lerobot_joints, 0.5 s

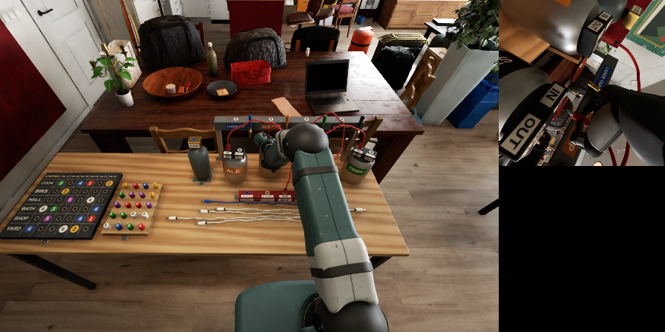R joints -7 63 86 -47 -79, 815 68 246, 83 -49 -28, 51 86 2, 2, tips 18 35 105, 18 58 107, 6 45 62. Torso joints 801. Base. Camera 18 172 949, 65 -1 -76, -1 -100 0
{"j1.pos": -7.4, "j2.pos": 63.3, "j3.pos": 85.9, "j4.pos": -47.1, "j5.pos": -79.2, "grip.pos": 2, "thumb_x.pos": 18.2, "thumb_y.pos": 34.7, "thumb_z.pos": 105.4, "index_x.pos": 18.4, "index_y.pos": 58.1, "index_z.pos": 107.5, "middle_x.pos": 6.4, "middle_y.pos": 45.2, "middle_z.pos": 62.2, "t1.pos": 800.9, "forward.pos": 0.0, "left.pos": 0.0, "turn_left.pos": 0.0}

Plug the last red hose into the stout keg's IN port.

{"j1.pos": -7.5, "j2.pos": 63.3, "j3.pos": 86.0, "j4.pos": -47.1, "j5.pos": -79.2, "grip.pos": 0, "thumb_x.pos": 19.3, "thumb_y.pos": 45.6, "thumb_z.pos": 100.4, "index_x.pos": 20.8, "index_y.pos": 46.6, "index_z.pos": 101.5, "middle_x.pos": 6.5, "middle_y.pos": 45.5, "middle_z.pos": 62.3, "t1.pos": 800.9, "forward.pos": 0.0, "left.pos": 0.0, "turn_left.pos": 0.0}
